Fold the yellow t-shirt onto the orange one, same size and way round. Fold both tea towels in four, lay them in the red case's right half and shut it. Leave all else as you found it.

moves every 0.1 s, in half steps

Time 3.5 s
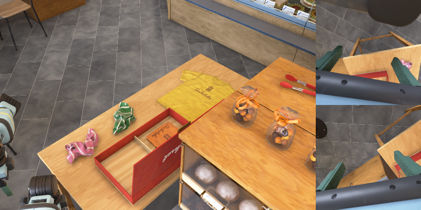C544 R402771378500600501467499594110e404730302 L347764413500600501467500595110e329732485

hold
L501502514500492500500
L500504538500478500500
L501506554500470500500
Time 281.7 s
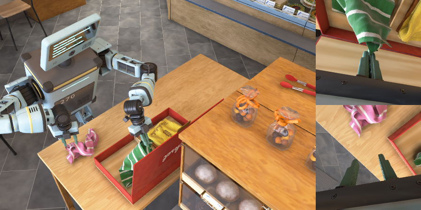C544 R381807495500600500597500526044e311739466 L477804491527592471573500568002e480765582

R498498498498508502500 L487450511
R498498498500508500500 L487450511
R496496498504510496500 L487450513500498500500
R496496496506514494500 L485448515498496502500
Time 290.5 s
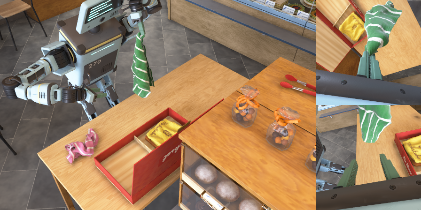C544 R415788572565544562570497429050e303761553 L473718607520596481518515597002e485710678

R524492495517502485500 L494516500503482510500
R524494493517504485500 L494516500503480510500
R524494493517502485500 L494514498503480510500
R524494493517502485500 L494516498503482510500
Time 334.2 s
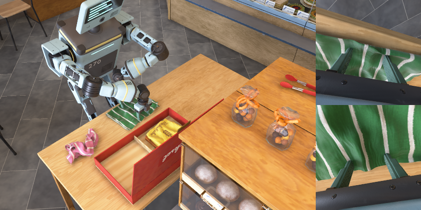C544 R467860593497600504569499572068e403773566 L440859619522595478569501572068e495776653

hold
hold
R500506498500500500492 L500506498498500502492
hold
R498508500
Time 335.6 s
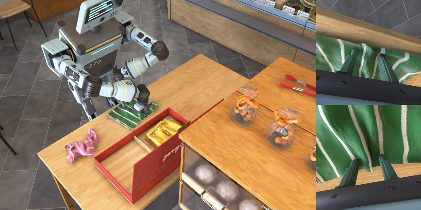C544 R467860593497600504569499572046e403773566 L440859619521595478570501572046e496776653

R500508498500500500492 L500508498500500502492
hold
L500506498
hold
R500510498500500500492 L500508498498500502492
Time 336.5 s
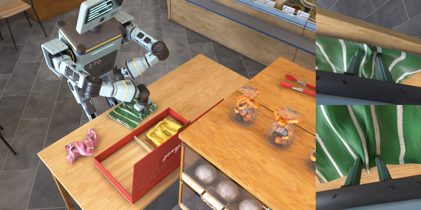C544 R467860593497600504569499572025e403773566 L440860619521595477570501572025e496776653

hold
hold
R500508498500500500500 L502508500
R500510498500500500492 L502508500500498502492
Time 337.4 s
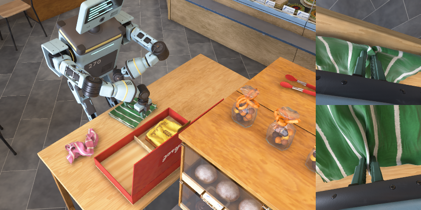C544 R467860593497600504569499572010e403773566 L439860619521595477569502572010e496777653

R500508500500500500495 L502508500500500500495
R500508500500500500495 L502508500500500500495
hold
L502508500
hold
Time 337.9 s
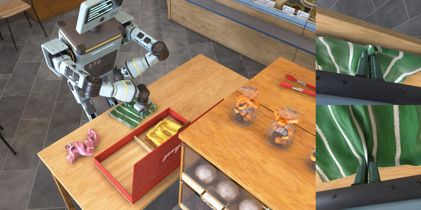C544 R467860593497600504569499572005e403773566 L439859619521595477569502572005e496777653

R500510498 L502508500502500500490
R500510498500500502490
hold
R500508498
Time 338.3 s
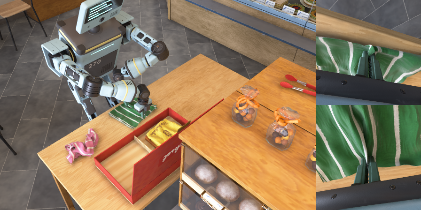C544 R467860593497600504569500572004e403773567 L439859619521595477569502572004e496776653

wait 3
R498506498 L502504500
R498502498 L502502500
R500498498 L502500500
R500496498 L502496500
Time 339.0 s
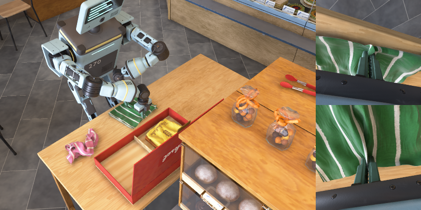C544 R467860593496600504569500572004e403773567 L440859619521595478569502572004e496776653

R500494498 L500494500
R500492500 L500494500
R500484500 L500486500
R500476500 L502478502
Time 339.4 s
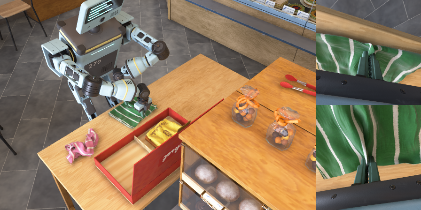C544 R467857593496600504569500572004e403772566 L440857619521595478569502572004e496775653

R500472500 L500474502
R500474502 L500474500
R500474500 L500472498
R500472500 L500472500e504476502
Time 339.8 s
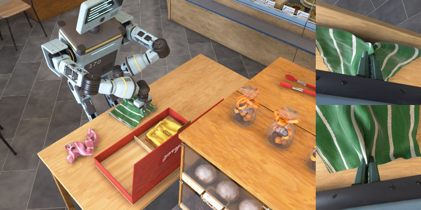C544 R467851593497600504569500572004e402768565 L440851619521595478569501572003e497771654

R500466498 L502466500e504472504
R502462498 L502462498e508472506
R502460498502500500500 L502460496e506472506
R502460498 L502460498e506472506
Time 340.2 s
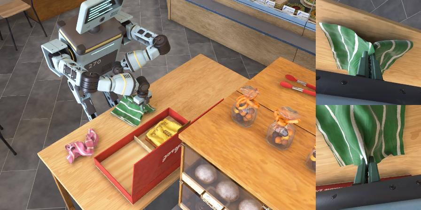C544 R467843593496600504569499572004e401764565 L440843619521595478569502572003e498765655

R502456496 L502458498498500500500e508470508
R500460500 L502460498e506472508
R502458498 L502458496
R502458498 L502458496
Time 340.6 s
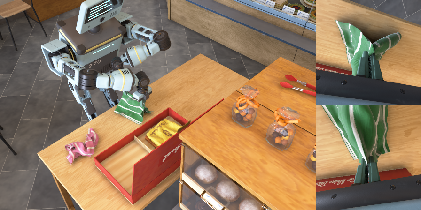C544 R468834592497600504569499572004e400759564 L441834618521595477569502572003e499759657

R502458498 L502460498
R502458498 L504458498
R502460498 L504458498
R502458496500502500500 L504458496500502500500
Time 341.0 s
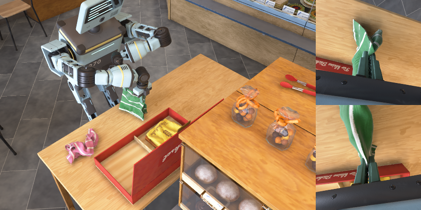C544 R468825592497600504569499572004e399754564 L441825618521595477569502572003e500754659

R498460492500510500500 L508462498500510500500
R495464486500518500500 L512466501500518500500
R493466486500520500500 L514466503500522500500e516476531
R493466486500520500500 L516466503500522500500e516476533
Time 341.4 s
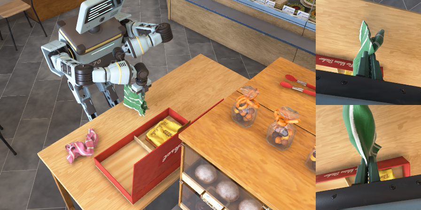C544 R467817589497600505576499564004e396750563 L443817618518595475577502564003e502749664

R493466484500522500500e486472497 L514466501500522500500
R493470484500524500500e486476497 L514468503500522500500
R491472485500524500500 L518474501498524500500
R487482487500526500500 L518482499498526500500
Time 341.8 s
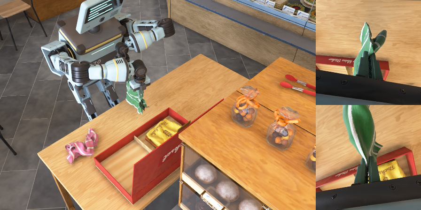C544 R465810586498600505586499551004e393745562 L447810618514595472587502550003e506746672

R485488485500528500500 L518488499500526500500
R485486485500528500500 L520486497500528500500
R485486485500528500500 L520486497500528500500
R487486487500528500500 L518486499500528500500
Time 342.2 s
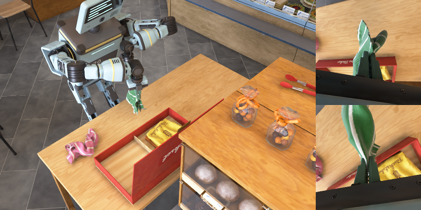C544 R462807583499600505595499532004e389743560 L451807618508595470595502531003e510747679

R485486487500528500500 L518486499500528500500
R485486487500528500500 L520488499500528500500
R483488489500530500500 L520488495498530500500
R480490493500532502500 L520490493498532500500
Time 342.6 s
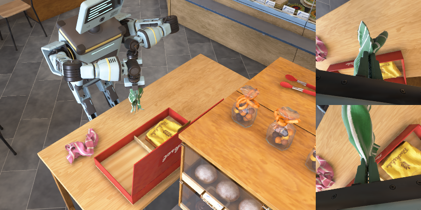C544 R459804580500600505599499511004e384740558 L455804617501595469599502510003e513749686

R480492495500532500500e482482497 L523492491500532500500
R482492495500532500500 L523492491500532498500
R480490495502534500500 L523492491500532498500
R480492497502532500500 L523492491500532500500e505506516
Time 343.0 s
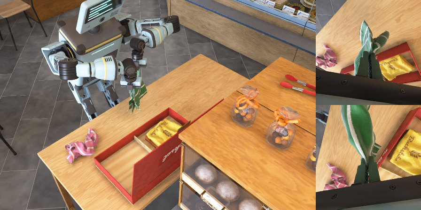C544 R455803579501600505599499489004e380737557 L459802616495595469599502489003e515751690

R480492495500532500500 L523492491498534500500e505508516
R480492497500532500500 L523492491498534500500e505510514
R482494499500532500500 L519496491500532500500e504510506
R484498501500530500500 L517498487500530500500e502510500
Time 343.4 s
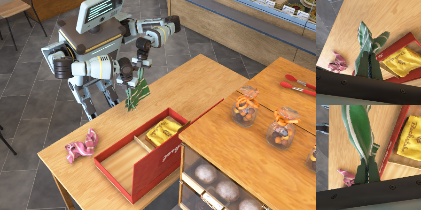C544 R451800578503600505593499463004e375734556 L464800614486595472593502462003e516753693

R484502505500528502500 L517502487500528500500e502512498
R484496505500530500500 L517498485498528498500
R482502505500530500500 L517502487500530498500
R484500503500528500500 L515498487500528500500
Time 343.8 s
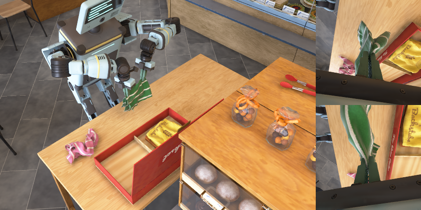C544 R447801579504600505582500443004e372732556 L468800611481595475582502443003e517755692

R488500505500522500500 L513500489500524500500
R492498506500518500500 L509500490498518500500
R492500504500516500500e496490504 L506500492500514500500
R492500504500514500500e498488506 L506500492500514500500
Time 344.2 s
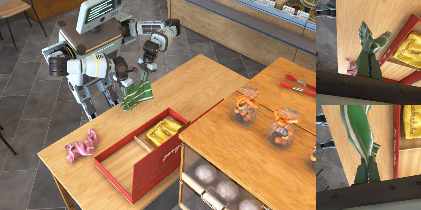C544 R445801580504600504573500432004e370730556 L470800609477595479573502432003e517757690

R492500504500514500500 L507500490500514500500
R494500504500514500500 L506502492500514500500
L504500494
L502500498500504500500
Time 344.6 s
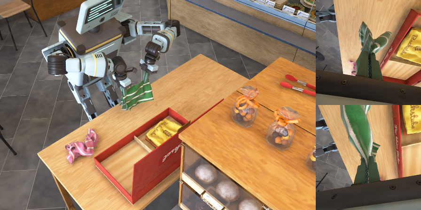C544 R443801581505600504567500426004e369729557 L471801607475595481567502426003e516758689

R500500500500502500500
hold
hold
hold
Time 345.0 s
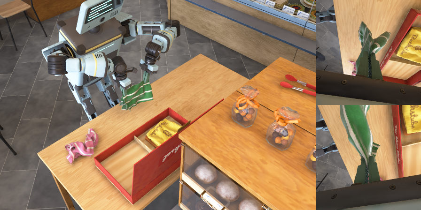C544 R443801581505600504566500425004e369729557 L472801607475595481566502425003e516758689

hold
hold
hold
B500499500
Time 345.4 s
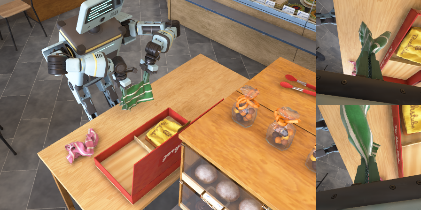C544 R443801581505600504566500425004e369729557 L472801607475595481566502425003e516758689

B502496500
B505492500
B508487500
B510482500
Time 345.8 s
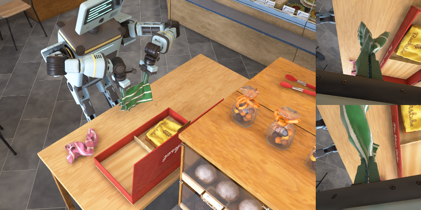C544 R442801578505600504567500425004e368729553 L471800604475595481566502425003e515758685

B512478500
R498500500 B513475500
B515472500
B517469500
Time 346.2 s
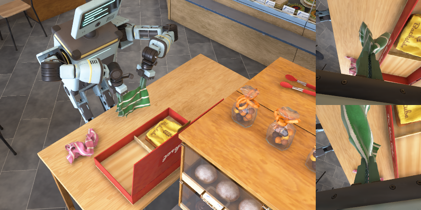C544 R438801567505600504566500425004e364729542 L467800592475595481566502425003e511758674

B519467501
B519465501
B520464500
B521463500
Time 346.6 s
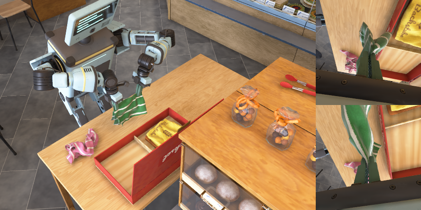C544 R433801550505600504567500425004e359729525 L461801576475595481566502425003e506758658

B521462500
B521462500
B520463500
B520463501
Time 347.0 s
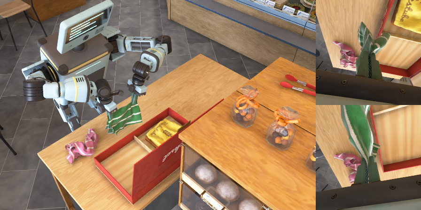C544 R427801532505600504567500425004e353729508 L455801558475595481566502425003e500758640

B519465501
B518468500
B517470500
B515473500
